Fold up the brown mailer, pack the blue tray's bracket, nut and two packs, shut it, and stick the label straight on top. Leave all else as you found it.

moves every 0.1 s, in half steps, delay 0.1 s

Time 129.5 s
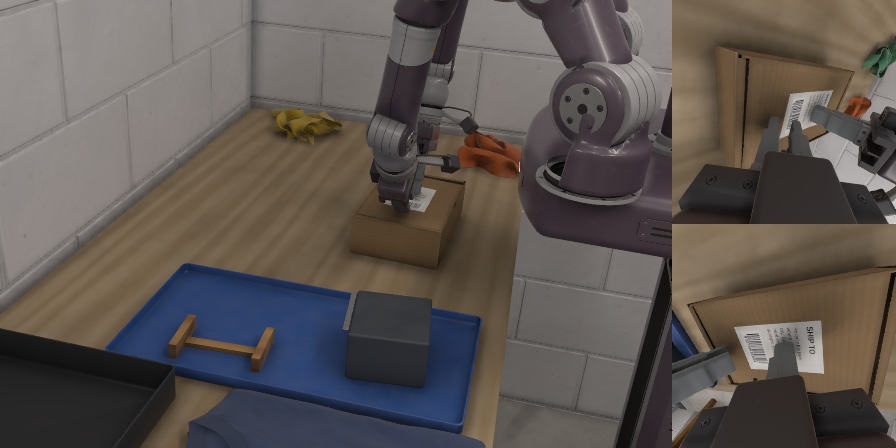C525 R546645596490595471530531590000e567523604 L540641578520578559525437574016e543531528

R477492428 L495508478489500503500
R478508424 L498512491
R484516444 L499512496
R497514489 L501508498
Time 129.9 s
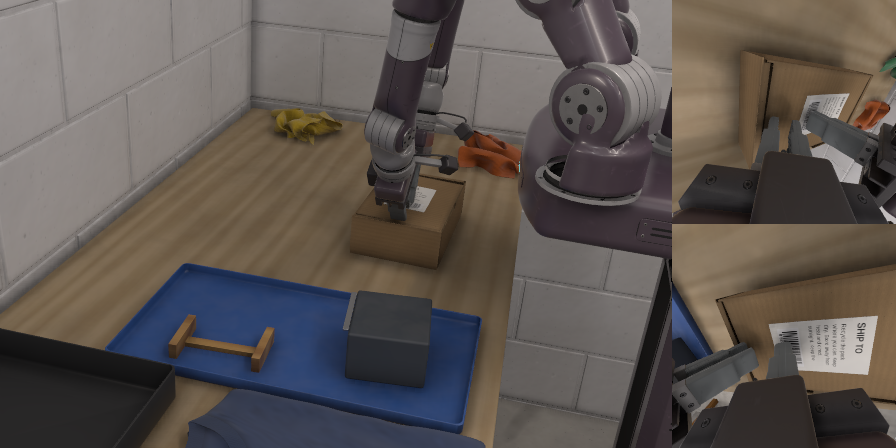C525 R542645583490595472530530591000e564522595 L539643574519582554526443578015e542529528

R511506530
R519506554
R523506564
R525506564
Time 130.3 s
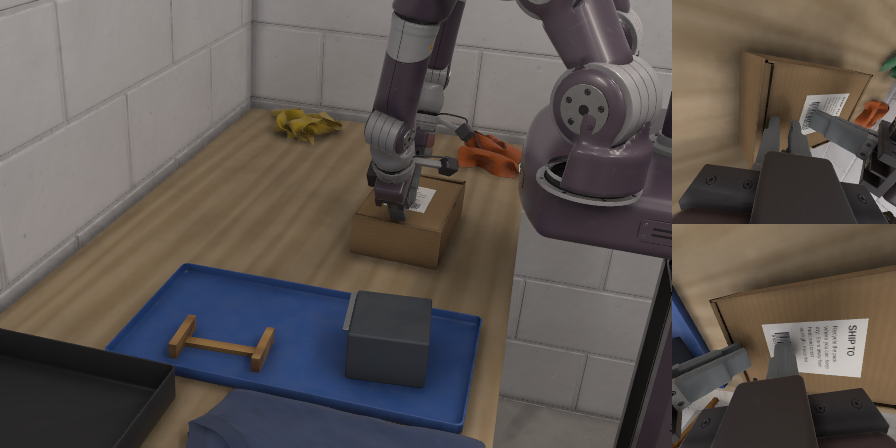C525 R543645588489595470529532590000e565523597 L539643574518582554526443578014e542530528

R523506562
R523506562
R523500562503500497510 L501502496498500501507
R525472556503500497509 L502472492494500500500
